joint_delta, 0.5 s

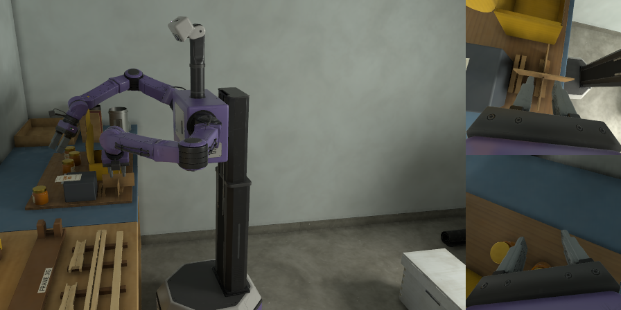R joints 117 46 55 94 84 48 7, 648 -196 101, 51 26 -82, 45 -89 0, 65. L joints 97 72 83 124 94 77 -71, 406 156 98, -5 -54 -84, -100 10 0, 36. Torso joints 713. Base. Camera 463 1765 741, -29 -89 -34, -95 30 2

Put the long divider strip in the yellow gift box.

R462589566504686582022500 L467497472496485450498500 B500500500
